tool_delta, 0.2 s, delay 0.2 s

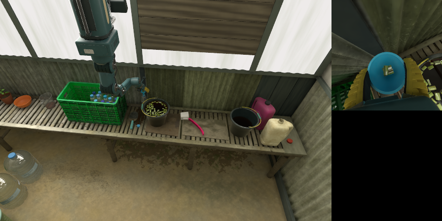R -218 1247 1463, 17 85 51, 95 0 -31, 76. Base. Camera 1520, 0 72 69, 100 0 0

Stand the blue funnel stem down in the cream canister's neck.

R527522447499500501488
